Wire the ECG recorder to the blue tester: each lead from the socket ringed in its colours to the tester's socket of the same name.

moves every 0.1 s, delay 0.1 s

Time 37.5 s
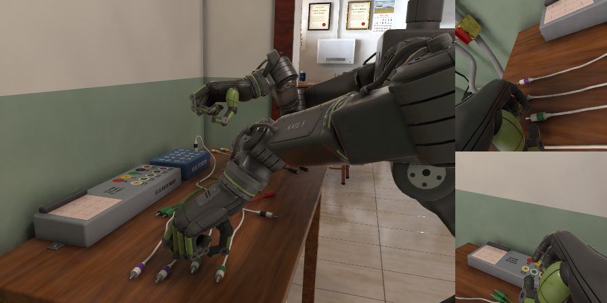C513 R489531466456577453410464524012t517528606i517567607m506543575r490540566l478539560e555530552 L490576393498600508598500522013t518473606i518433607m506456574r490459566l478461560e548504328

L499509499
L500506500
hold
hold
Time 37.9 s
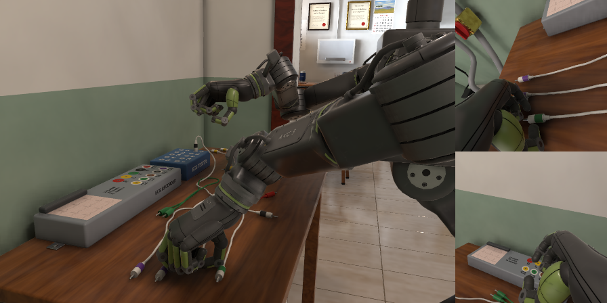C513 R489531466456577453410464524012t517528606i517567607m506543575r490540566l478539560e555530552 L488581392498600508597500524013t518473606i518433607m506456574r490459566l478461560e545504330

hold
hold
hold
L501499501
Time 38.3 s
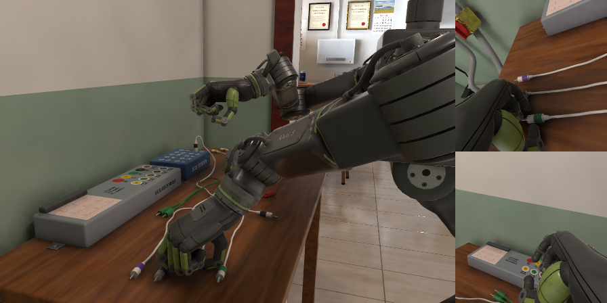C513 R489531466456577453410464524012t517528606i517567607m506543575r490540566l478539560e555530552 L488581392498600508597500524013t518473606i518433607m506456574r490459566l478461560e545504330

hold
L501500500
L501501500
hold
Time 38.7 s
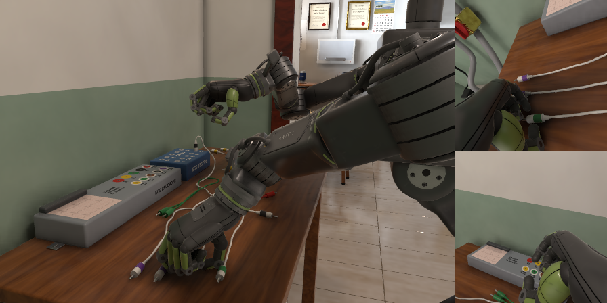C513 R489531466456577453410464524012t517528606i517567607m506543575r490540566l478539560e555530552 L488581392498600508597500524013t518473606i518433607m506456574r490459566l478461560e545504330

hold
Lt500495501i500504501
hold
Li500505500
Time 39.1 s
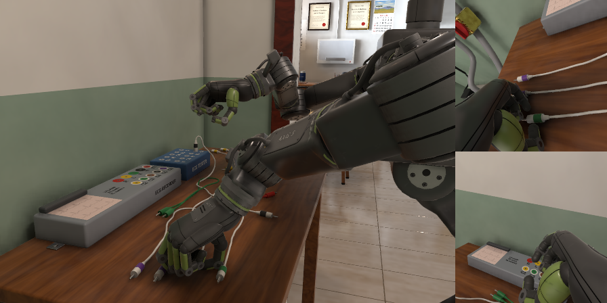C513 R489530466456577453410464524012t517528606i517567607m506543575r490540566l478539560e555530552 L488581392497600508597501524012t518472606i518434607m506456574r490459566l478461560e545504330

Lt500498500i501505500
Li501505500
L501500500t500498500i501505500
Lt500497500i499500500
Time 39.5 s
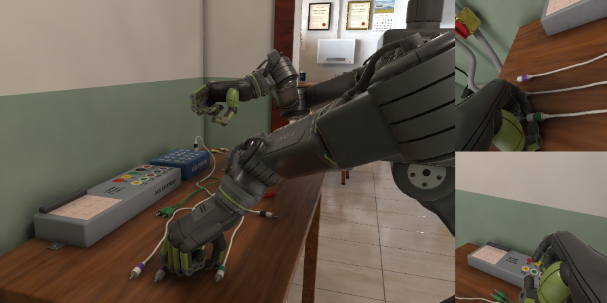C513 R489530466456577453410464524012t517528606i517567607m506543575r490540566l478539560e555530552 L488581392497600508597501524005t518468606i518440608m506456574r490459566l478461560e545504330

Lt500499499i500502499m500500499
Lt501495497i501505497m500500497r500500497l500500497
Lt501493496i502509496l501500497
Lm500500497r500500497
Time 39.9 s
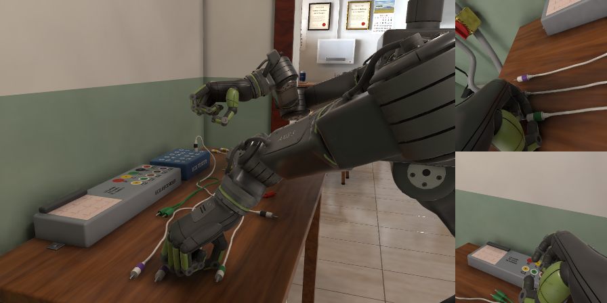C513 R489531466456577453410464524012t517528606i517567607m506543575r490540566l478539560e555530552 L488581392497600508597501524003t518467606i518442607m507456573r490459565l478461559e545504330

L501500501t500492497i501508497m500500497r500500497l501499498
Lm500500497l501499498
Li501508497m500500497r500500497l500500498
Lm500500497r500499497l500500498
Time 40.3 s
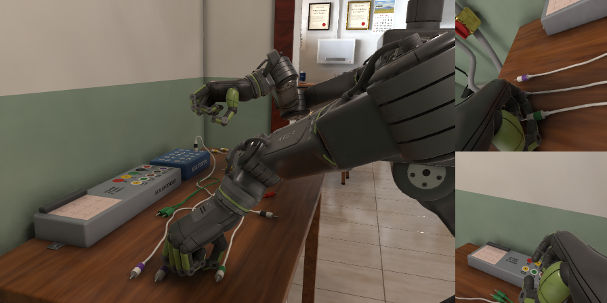C513 R489530466456577453410464524012t517528606i517567607m506543575r490540566l478539560e555530552 L488581392497600508597501524001t518466605i519443607m507456569r490459561l479460556e545504330

hold
Lt501492496m500500497r500499497l500499498
hold
hold
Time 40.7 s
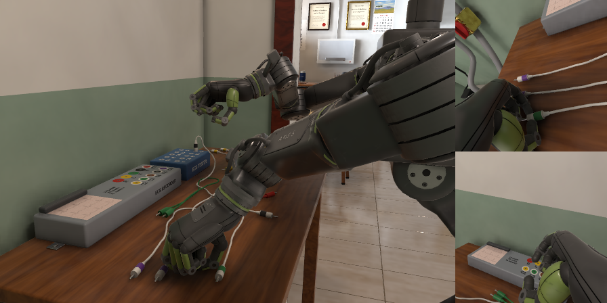C513 R489530466456577453410464524012t517528606i517567607m506543575r490540566l478539560e555530552 L488581392497600508597501524001t517465606i519443607m507456566r490459558l478460553e545504330

Lm500499498r500499499l500499498
hold
hold
Rt499494500i499506500 L501498501
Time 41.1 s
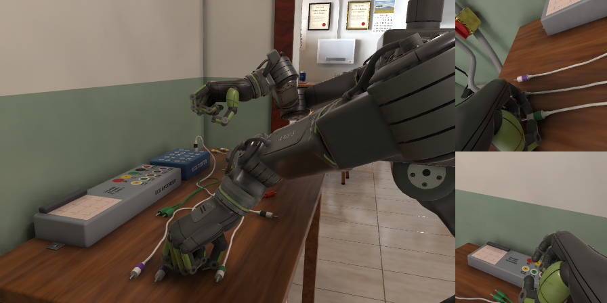C513 R489530466456577453410464524012t517528606i517567607m506543575r490540566l478539560e555530552 L488581392497600508597501524001t518465605i519443607m507455563r490458556l478458551e545504330

L501494501
Rt500495500 L501487501
L500481504501501499500
L499475511504505496500
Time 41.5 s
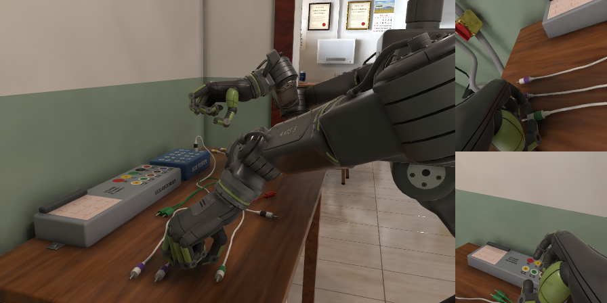C513 R489531466457577453410464524021t516522606i517573607m506543575r490540566l478539560e555530552 L488578392498600508597500524001t518465606i519443608m507455563r490458556l478458551e546504329

L498470519507508494500
L496468529511513491500
L494468539514517488500
L492471545515519486500
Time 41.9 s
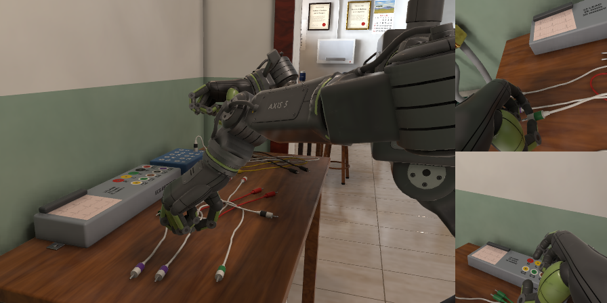C513 R489530466456577453410464524021t517522606i517573607m506543575r490540566l478539560e555530552 L487566402511597520599487508001t518465606i519443608m507455563r490458556l478458551e546503329

L492477547515520484500e466488518
L493485548514520483500e462491523
L493491548513520482500e458492530
R500501497 L493492546511519482500
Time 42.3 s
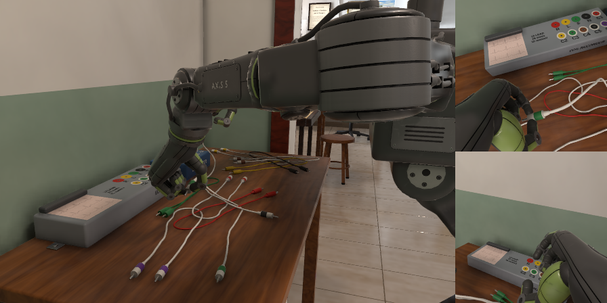C513 R489530466456577453410464524021t517522606i517573607m506543575r490540566l478539560e555530552 L485557423541586531590466475001t518465606i519443608m507455563r490458556l478458551e533498336

R499504493500500501500 L494491545509518482500
R497508487 L495489543508517483500
R495511482500500501500 L495488541507516483500
R494512479 L497487537506514485500
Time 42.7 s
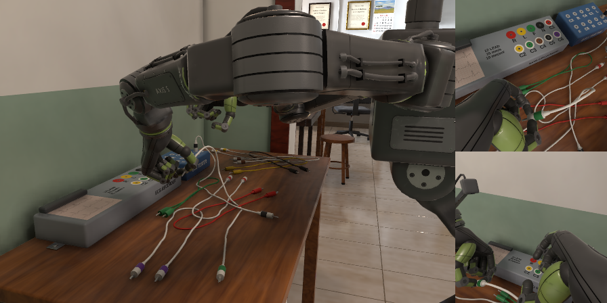C513 R488533462456577453410463524021t517522606i517573607m506543575r490540566l478539560e553532549 L482552441570567526568449448001t518465606i519443608m507455563r490458556l478458551e515497353

R495513480500500501500 L498489531504512488500
R497509485500500502500 L499491522503509491500
R498505490e496501492 L500494514502505494500
L501497506
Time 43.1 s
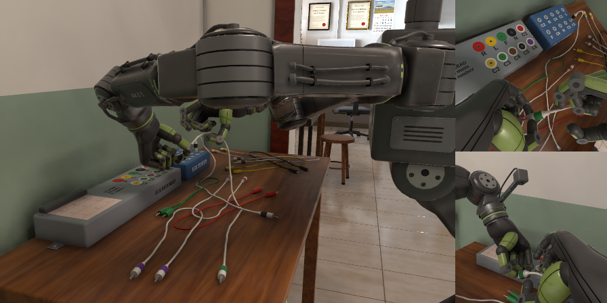C513 R485538455455576453411461524021t517522606i517573607m506543575r490540566l478539560e550536542 L482548453583553517549443435001t518465606i519443608m507455563r490458556l478458551e504500371

R501500499
L501499500
hold
Lt501492497i502509495r500499499
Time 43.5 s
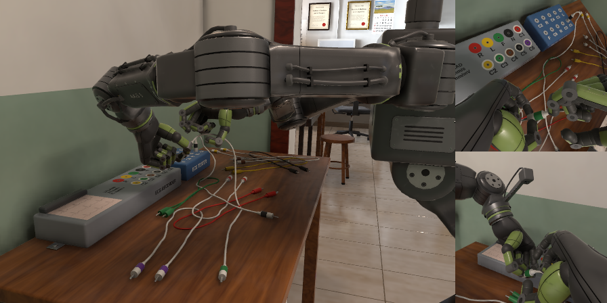C513 R485539454455576453411461524021t517522606i517573607m506543575r490540566l478539560e550536541 L482548453584552516548442434001t518465606i519443608m507455563r490458556l478458551e503500373

hold
L501499501500501500500
hold
Rt500501500i500499500
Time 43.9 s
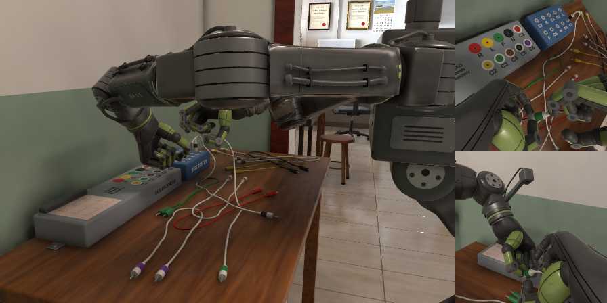C513 R485539454455576453411461524021t517522606i517573607m506543575r490540566l478539560e550536541 L481548453584551516548442434001t518466606i520444608m507455563r490457556l478458551e503500373

R500500501t501505500i501495500
R497503503501500499500
R493507504502499498500t500504500i500495500
R490509505502499497500i500497500
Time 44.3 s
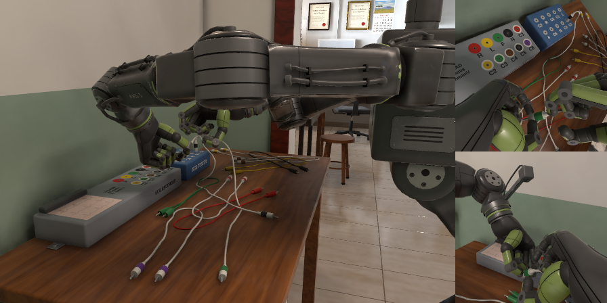C513 R484540454455577454410462523015t518526607i517568607m506543574r490540566l478539560e550536541 L481548453584551516548442434001t518466606i520444608m507455563r490457556l478458551e503500373

R491510503t500501500
R493508500t500502500
R496507497501499500500t500502499i501495499m500500499r500500499l501500499
R498504496t500500499i500499500m500500501r499500500l501500500
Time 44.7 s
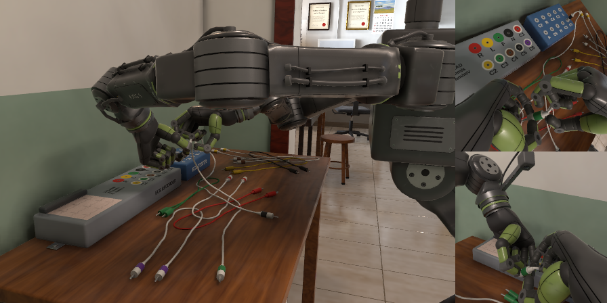C513 R480544455458579455409464522011t517528607i517566607m507543573r490540566l478539560e550536541 L481548453584551516548442434001t518466606i520444608m507455563r490457556l478458551e503500373

R500502498500500500500t501504499i501496499m500501500r500500499l500500499 L502498501
R501501499t500500501i499502501m499501502r500500501l500500501
Rm499501503
hold
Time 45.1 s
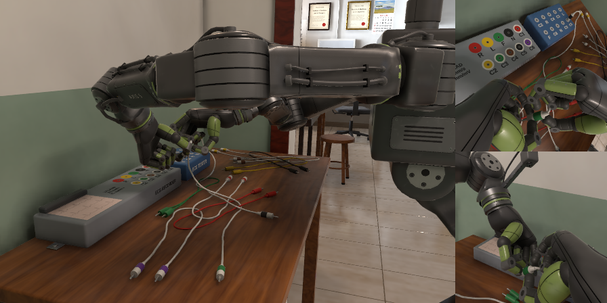C513 R479545454458579455409464521009t518530606i518564607m506543572r490540566l479539559e550536540 L481548453584551516548442434001t517466606i520444608m507455563r490457556l478458551e503500373

Rt500499500i500501500m500500504
Rt500501500i500498500
Rt500505500i501495500m500500501
hold
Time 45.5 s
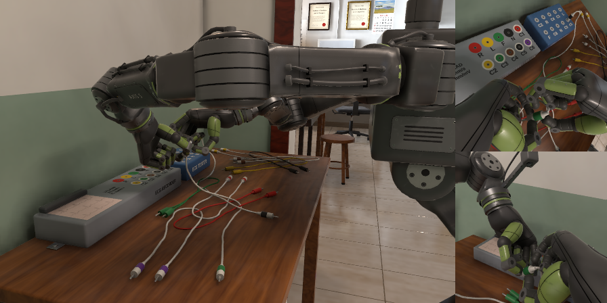C513 R479545454458579455409464521009t517529607i517565608m506543574r490540567l479539560e550537540 L481548453584551516548442434001t517466606i520444608m507455563r490457556l478458551e503500373

Ri500495500
R501499500t500497500i500495500 Lt503492496i500508495
Ri500495500
Ri501494499
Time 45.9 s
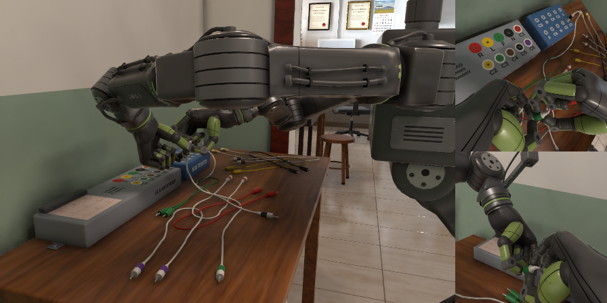C513 R479545454458579455409464521005t517531607i518559608m506543573r490540567l479539560e550537540 L481548453584551516548442434001t518466606i519444607m507455563r490457556l478458551e503500373

Ri501494499
Rt500501499i500499499r500500499
Rt501507497i501495496m500501500r500500498l500500498
Rt502514494i503488492m500500498r500500497
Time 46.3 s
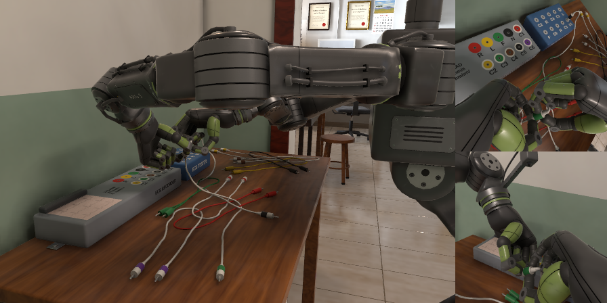C513 R479545454458579455409464522004t517530606i519555608m506543573r490540566l479539560e550537540 L482548453584551516548442434001t518466606i519444607m507455563r490457556l478458551e503500373

Rt502520490i504482488m500500497r500500497l501500497
Rt502519490i504482488m500500497r500500497l501501497
Rt502520489i504481487m500500497r500500497
Rt502520488m500500497r500500497l501501498
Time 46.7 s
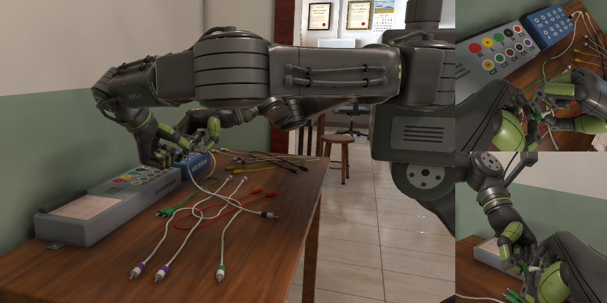C513 R479545454458579455409464521001t518533606i519555608m506544569r490540562l479540556e550537540 L481548453584551516548442434001t518466606i519444607m507455563r490457556l478458551e503500373

Ri504480486m500500497r500500497l500500498
Rm500500497l500500498
Rm500500497r500501497l500500498
hold
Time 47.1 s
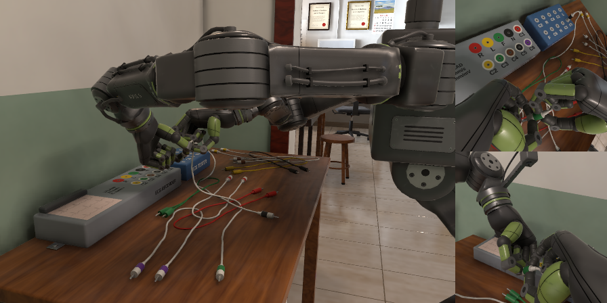C513 R479545454458579455409464521001t518534607i519555608m506544565r490540559l479540554e550537540 L481548453584551516548442434001t518466606i519444607m507455563r490457556l478458551e503500373

Rm500501498r500501498l500501498
hold
hold
Rt502520487r499501499l500501499
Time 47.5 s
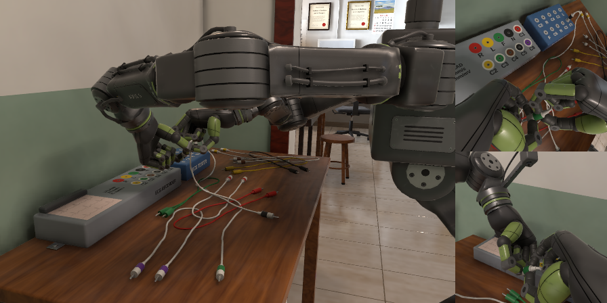C513 R479545454458579455409464521001t518534607i519555609m506545563r490541557l478541552e550537540 L481548453584551516548442434001t518466606i519444607m507455563r490457556l478458551e503500373

R501499501
hold
hold
hold
hold
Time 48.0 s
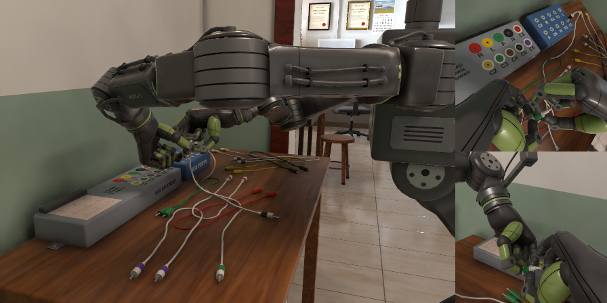C513 R479545455458579455409464521001t517534607i519555609m506545563r490542556l478542551e550537541 L481548453584551516548442434001t519466606i519444607m507455563r490457556l478458551e503500373

hold
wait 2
Rt503518490i504481487r500501500
Rt501508496i501491495
Rt500499500i500500501r500499500
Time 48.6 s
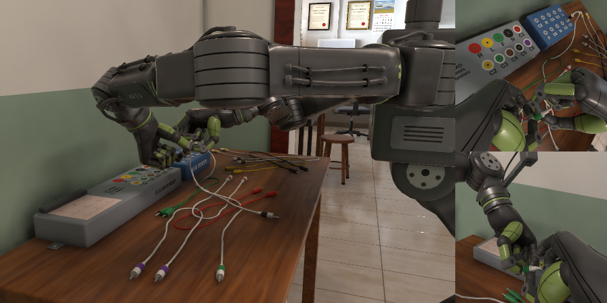C513 R479545455458579455409464521000t517535606i519555608m506545563r490542556l478542551e550537541 L481548453584551516548442434001t519466606i519444607m507455563r490457556l478458551e503500373

Rt500497500i500502500r500499500
Rt500495501i500504500
Rt500493501i499509499m500499504r500499502l500499501
Rt500493501i499509499m500500506r500499506l501498505
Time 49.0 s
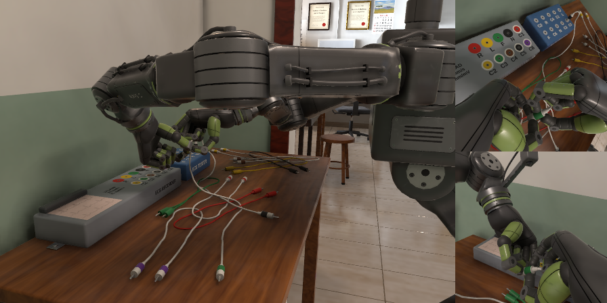C513 R479545455458579455409464521006t517530607i518559609m506545563r490541556l478542551e550537541 L482548453584551516548442434001t519466606i519444607m507455563r490457556l478458551e503500373

Rt500500499i499505499m500500508r500499505l500499504
Ri500500499m500500509l500499503
Rm500500510r500500502l501498503
Rt500502500i500499500r500500502 Lt499492496
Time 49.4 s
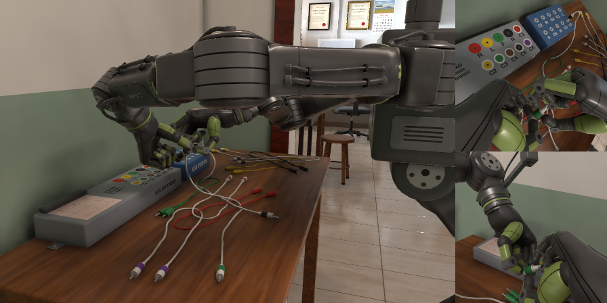C513 R479545455458579455409464522011t517528606i518565608m506543572r490540562l478540555e550537541 L481548453584551516548442434001t520466606i519444607m507455563r490457556l478458551e503500373

R501499499m500501506r500500502l501499503
R501499497r500500502
Rr500500502
Rr500500502l500501501
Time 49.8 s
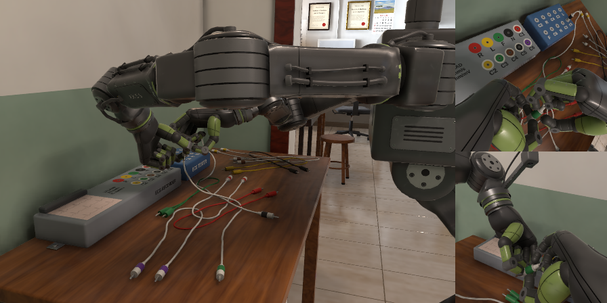C513 R479545454458579455409464522009t517530607i518565608m506544578r490540564l479538559e550537540 L481548453584551516548442434001t519466606i519444607m507455563r490457556l478458551e503500373

R501500499t500502500i500498500m500500499
Rt501504500i501495500m500500497
Rt501504500m500500497
Rt500503500i500495500
